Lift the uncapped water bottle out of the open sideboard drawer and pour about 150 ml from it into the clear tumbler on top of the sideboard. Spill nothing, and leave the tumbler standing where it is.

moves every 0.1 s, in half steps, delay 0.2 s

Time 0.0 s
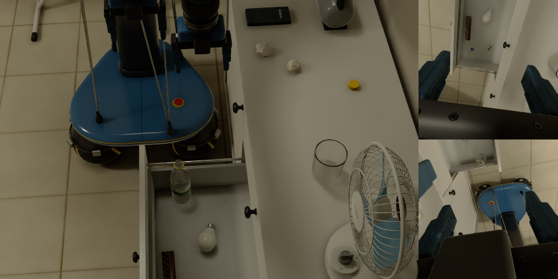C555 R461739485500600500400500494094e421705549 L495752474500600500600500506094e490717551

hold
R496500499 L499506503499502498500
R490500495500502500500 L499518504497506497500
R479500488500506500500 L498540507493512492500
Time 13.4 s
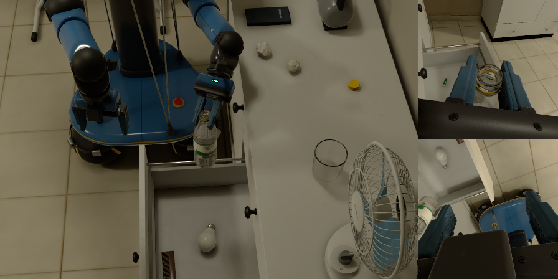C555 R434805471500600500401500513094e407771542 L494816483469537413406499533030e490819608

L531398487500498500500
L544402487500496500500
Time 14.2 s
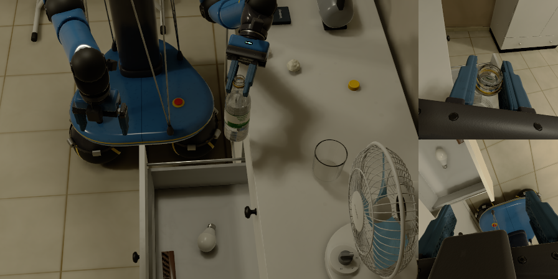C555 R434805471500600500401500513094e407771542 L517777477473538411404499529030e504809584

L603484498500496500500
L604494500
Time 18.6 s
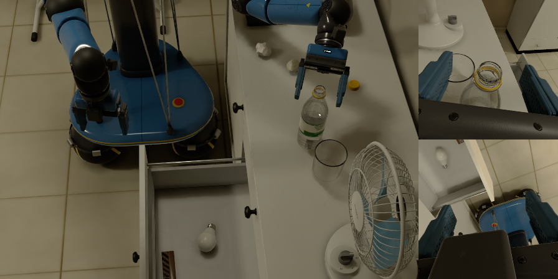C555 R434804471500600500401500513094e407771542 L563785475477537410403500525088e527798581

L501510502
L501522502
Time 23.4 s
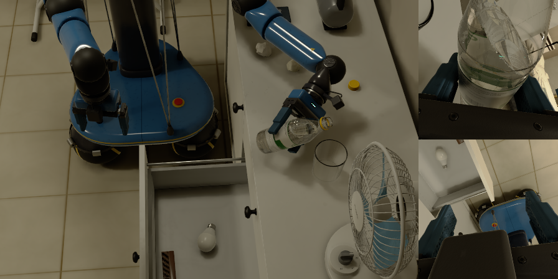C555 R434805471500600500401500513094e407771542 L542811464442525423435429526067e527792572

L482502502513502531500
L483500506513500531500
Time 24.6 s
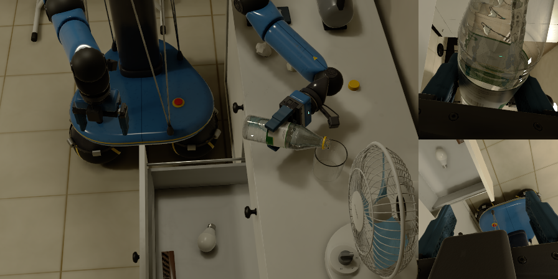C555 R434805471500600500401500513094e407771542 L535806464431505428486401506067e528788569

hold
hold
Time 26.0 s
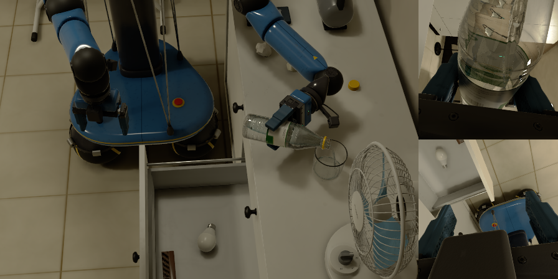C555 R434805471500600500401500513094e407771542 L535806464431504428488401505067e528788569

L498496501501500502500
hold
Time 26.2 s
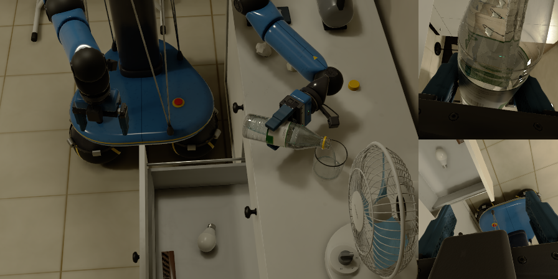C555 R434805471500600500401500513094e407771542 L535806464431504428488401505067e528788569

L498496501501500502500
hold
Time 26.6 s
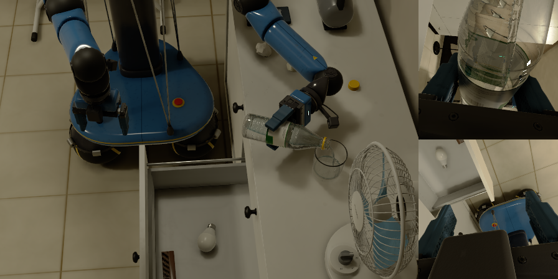C555 R434805471500600500401500513094e407771542 L535806464431504428489401504067e528788569

hold
L498494501501500502500
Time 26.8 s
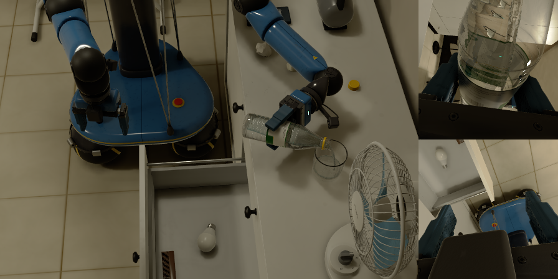C555 R434805471500600500401500513094e407771542 L535805464431504428490401504067e528788569

L498494501
L499494503501500502500
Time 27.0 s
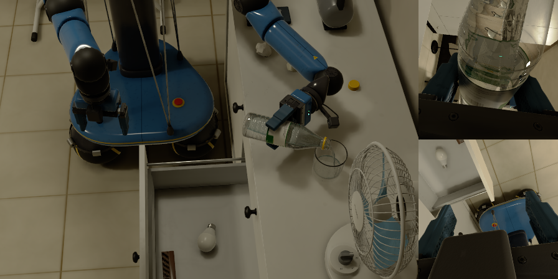C555 R434805471500600500401500513094e407771542 L535805464431503428491400504067e528788569

L499494503
L501494502499500503500
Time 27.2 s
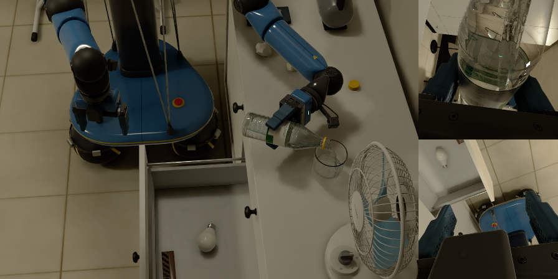C555 R434805471500600500401500513094e407771542 L535805464431503428492400503067e528788569

L500494500501502504500
L500494500
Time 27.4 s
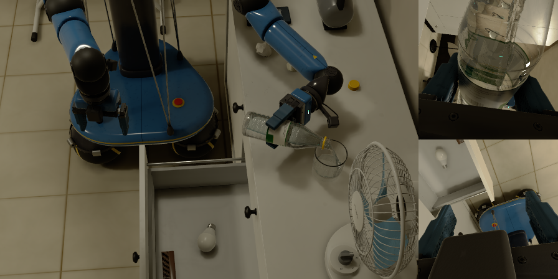C555 R434805471500600500401500513094e407771542 L535804464431503428493400503067e528789569

L498494501501500502500
L499494503
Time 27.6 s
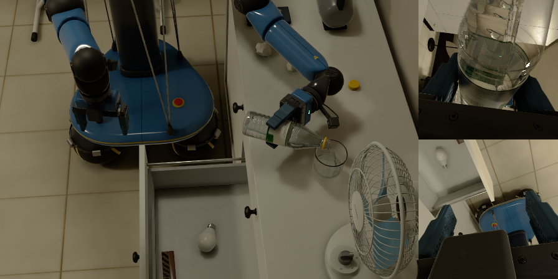C555 R434805471500600500401500513094e407771542 L535804464430502428494400502067e528788569

L501494502501500502500
hold
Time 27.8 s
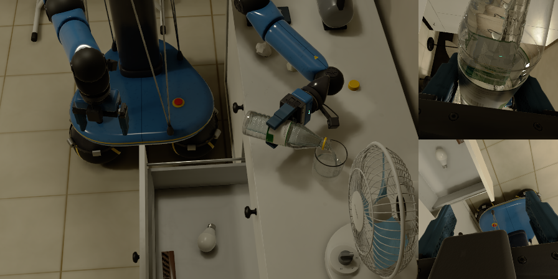C555 R434805471500600500401500513094e407771542 L535804464430502428495400502067e528788569

hold
hold
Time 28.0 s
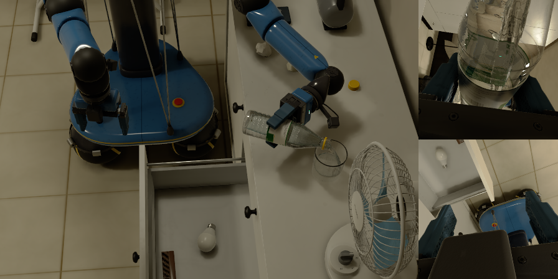C555 R434805471500600500401500513094e407771542 L535803464430502428496400502067e528788569

hold
hold
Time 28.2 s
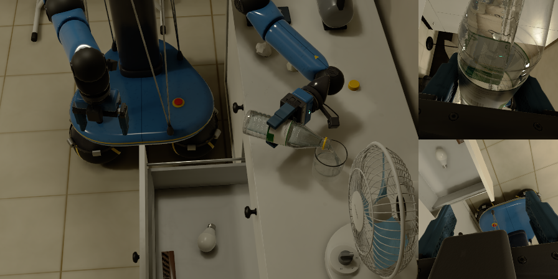C555 R434805471500600500401500513094e407771542 L535803464430502428496400502067e528788569

hold
hold
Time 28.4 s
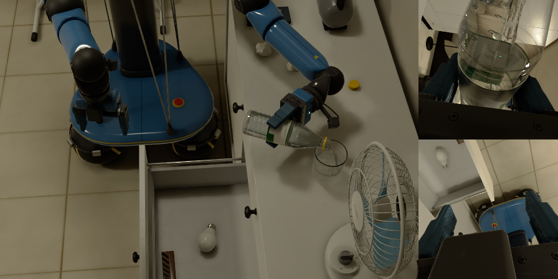C555 R434805471500600500401500513094e407771542 L535803464430502428496400502067e528788569

hold
hold
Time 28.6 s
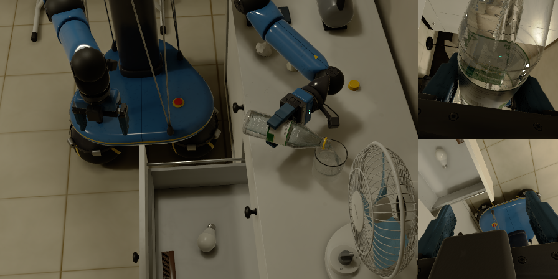C555 R434805471500600500401500513094e407771542 L535803464430502428496400502067e528788569

hold
hold
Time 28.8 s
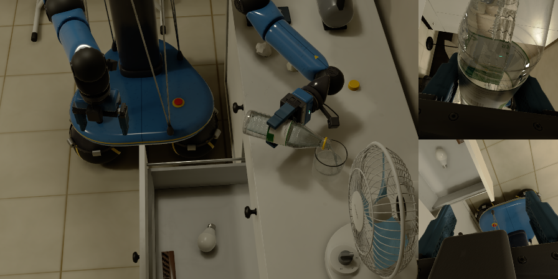C555 R434805471500600500401500513094e407771542 L535803464430502428496400502067e528788569

hold
hold
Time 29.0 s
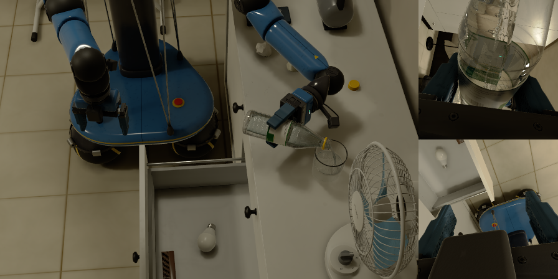C555 R434805471500600500401500513094e407771542 L535803464430502428496400502067e528788569

L498502501497498497500
L498508501494498489500
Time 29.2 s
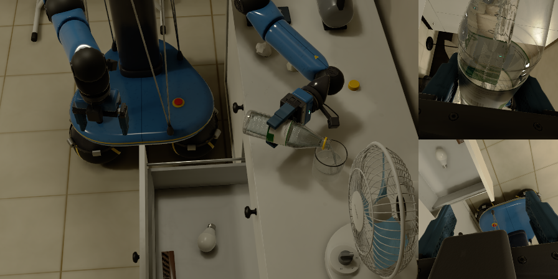C555 R434805471500600500401500513094e407771542 L535803464430502428496400502067e528788569

L499518503491500480500
L501526502488500472500
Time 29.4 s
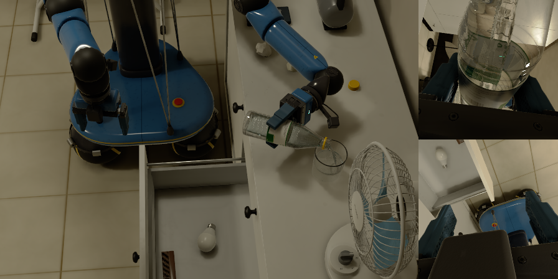C555 R434805471500600500401500513094e407771542 L535804464431502428493400503067e528788569

L504528499487500469500
L508524497489500468500
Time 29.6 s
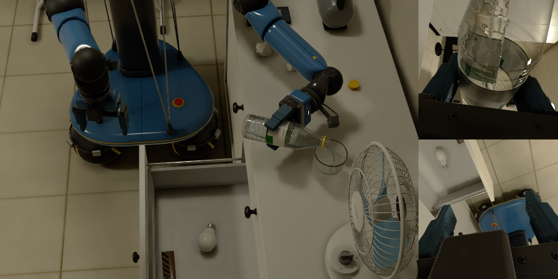C555 R434805471500600500401500513094e407771542 L535807464431506428484401507067e528788569

L509516497489498468500
L513508495486498467500
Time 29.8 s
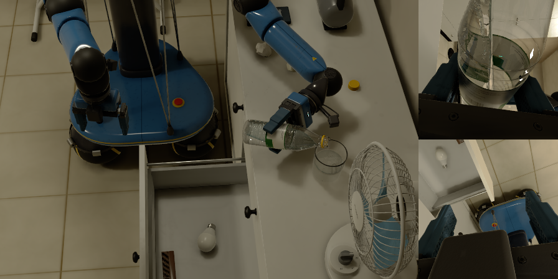C555 R434805471500600500401500513094e407771542 L536810464432511427472405512067e528788569

L516500497486500467500
L518492498486500467500
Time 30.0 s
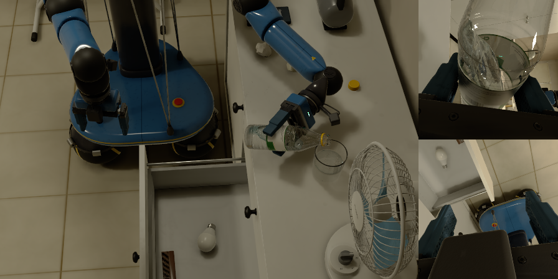C555 R434805471500600500401500513094e407771542 L537812464435516426460410516067e527789570

L518488502487498469500
L517486507487496469500
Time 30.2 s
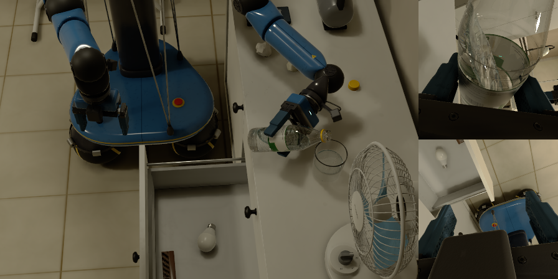C555 R434805471500600500401500513094e407771542 L539812463437520425449417521067e528789570

L521486512487494469500
L523486517487492469500
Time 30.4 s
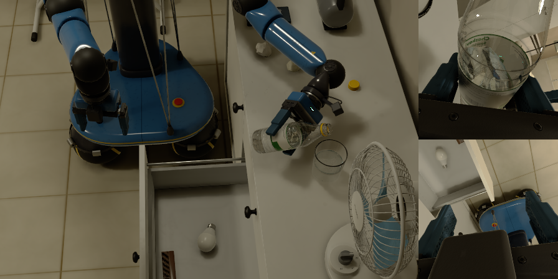C555 R434805471500600500401500513094e407771542 L541811463441524423438425524067e527790571

L524490521489492468500
L525494523489490468500
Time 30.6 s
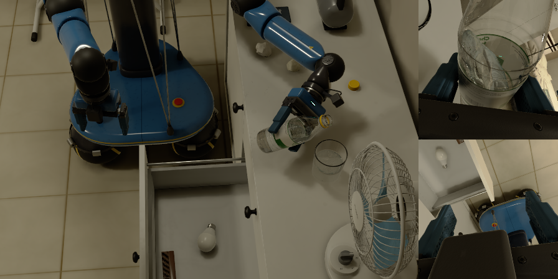C555 R434805471500600500401500513094e407771542 L544810465446528421429435526067e526793573

L527498524489490468500
L528502526491492467500
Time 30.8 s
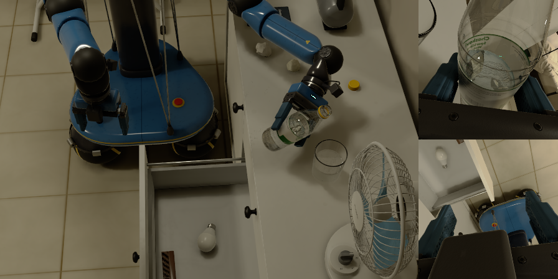C555 R434805471500600500401500513094e407771542 L546809467453531418420446526067e524796576

L531502523491492467500
L533504520491492467500
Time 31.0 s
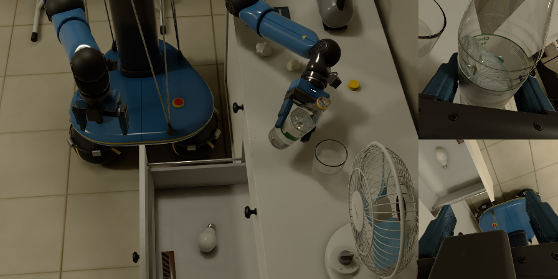C555 R434805471500600500401500513094e407771542 L550809470460533415413458524067e523800580

L534508520493492467500
L535508515493494468500
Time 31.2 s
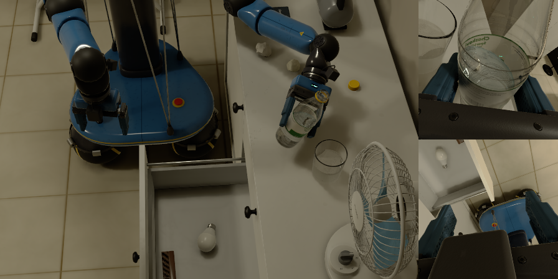C555 R434805471500600500401500513094e407771542 L553810472467535412407470523067e521802583

L530506508493496473500
L525504504495498479500
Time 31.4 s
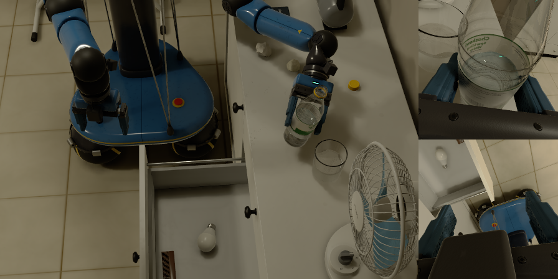C555 R434805471500600500401500513094e407771542 L557811474474537411404484521067e520804585

L517502500497498486500
L510500499499500492500
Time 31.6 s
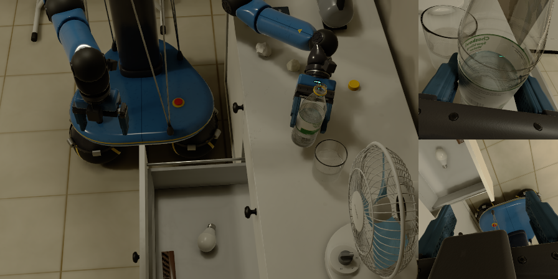C555 R434804471500600500401500513094e407771542 L561812475479536409402494520067e520805586

hold
L501498502499500498500
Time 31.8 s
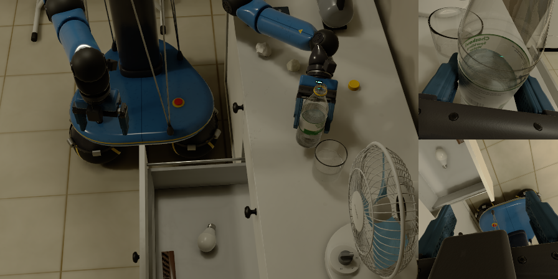C555 R434805471500600500401500513094e407771542 L562813475481537409402498520067e520805586

hold
hold
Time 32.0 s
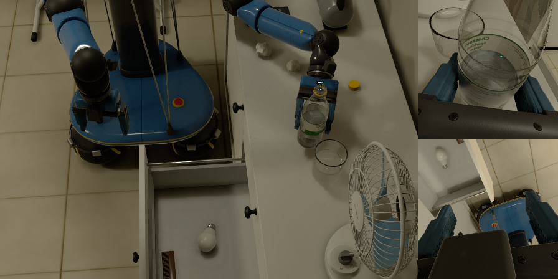C555 R434805471500600500401500513094e407771542 L563813474481537409402499520067e521804586

hold
hold
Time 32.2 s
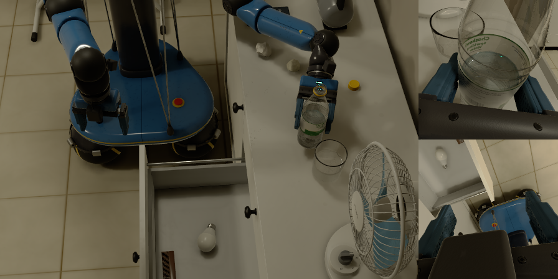C555 R434805471500600500401500513094e407771542 L563813475481537409402500520067e520804586

hold
hold
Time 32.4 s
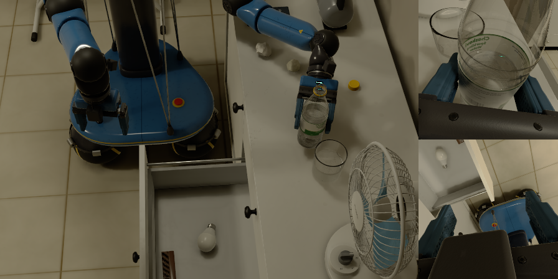C555 R434805471500600500401500513094e407771542 L563813475481537409402500520067e520804586

L499500503
L499506503
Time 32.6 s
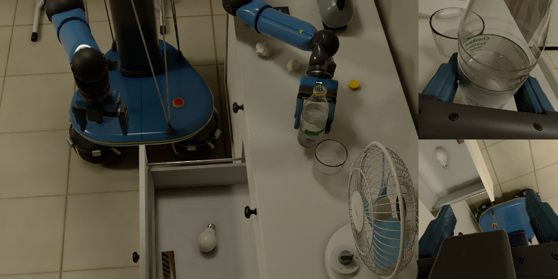C555 R434805471500600500401500513094e407771542 L563813474481537409402500520067e520804586

L500510500
L500508500
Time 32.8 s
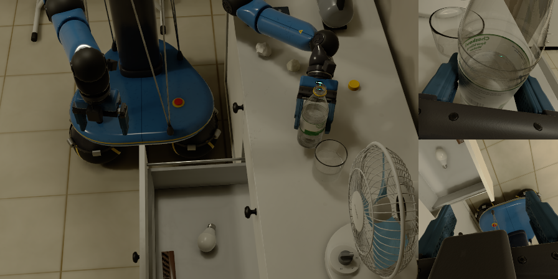C555 R434805471500600500401500513094e407771542 L563813475481537409402500520067e520804586

L498508501
L499508503
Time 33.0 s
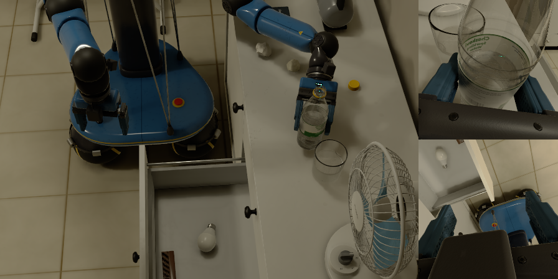C555 R434805471500600500401500513094e407771542 L563815474481537409402500520067e520805586

L499498503500500500500
hold
